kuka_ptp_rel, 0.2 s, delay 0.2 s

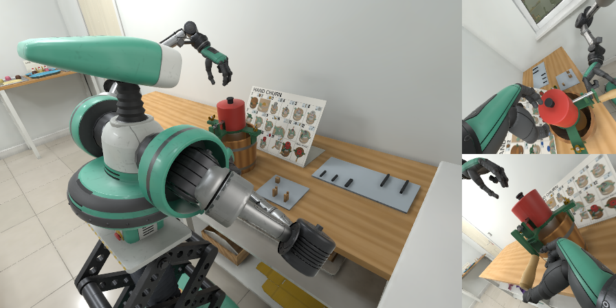R joints 41 51 -73 135 -20 -24 146, 359 84 155, -5 98 -21, 100 6 3, 62, tips 15 -6 124, 15 99 126, 6 44 74, -10 40 66, -21 39 59. L joints 122 51 -85 83 125 -83 -39, 528 173 383, 4 -2 -100, -22 98 -2, 43, tips 15 -18 124, 23 -75 125, 6 -76 126, -10 -40 66, -22 -39 59. Torso joints 207. Base. Camera -188 -598 669, 59 62 -52, 68 -73 -9

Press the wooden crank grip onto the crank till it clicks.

R: PTP_REL {A1 0.00, A2 -0.30, A3 -0.06, A4 -0.16, A5 0.02, A6 -0.11, A7 -0.13}
L: GRIP(42.9)
